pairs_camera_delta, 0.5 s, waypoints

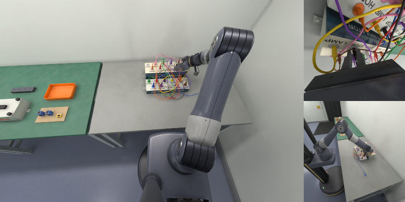R 190 -259 863, -54 -1 84, -61 69 -38, 16. Base. Camera 739, 0 -50 -87

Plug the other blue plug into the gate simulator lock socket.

position x=+4 y=-7 z=-18 rotation rx=-0.1 ry=+0.0 rz=+0.0 grip=+7 | base forward=+0 left=+0 turn_left=+0.0
